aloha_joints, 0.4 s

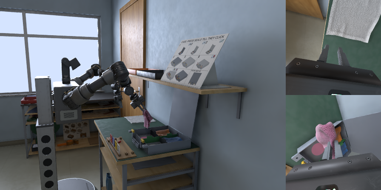R joints 129 29 -126 117 -66 -14 -82, 599 -273 980, 60 -16 -79, 76 -21 62, 10. L joints 122 31 -125 108 -58 8 -18, 567 238 912, 24 -5 -97, -6 -100 3, 30. Torso joints 616. Base. Camera -53 -1699 1381, 40 90 -17, 91 -40 1
[2.133, 0.533, -2.188, 1.878, -1.018, 0.147, -0.322, 0.27, 2.256, 0.513, -2.206, 2.038, -1.154, -0.251, -1.440, 0.09, 0.616, 0.000, 0.000, 0.000]

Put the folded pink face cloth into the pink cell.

[2.133, 0.532, -2.188, 1.877, -1.018, 0.147, -0.322, 0.27, 2.171, 0.743, -2.189, 1.945, -0.981, -0.405, -1.913, 0.08, 0.616, 0.000, 0.000, 0.000]
